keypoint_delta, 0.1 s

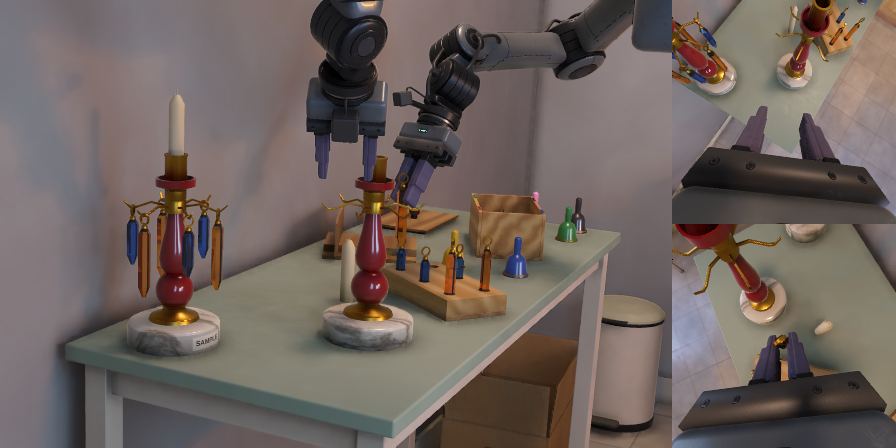R 126 327 1708, -36 84 -41, -74 1 67, 15. L 23 223 1351, 3 84 54, 100 0 -6, 46. Base. Camera 518, 1 22 98, 100 -4 0

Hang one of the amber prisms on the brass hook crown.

R494507466485500510496500508 L500500500500500500500500500 B500500500
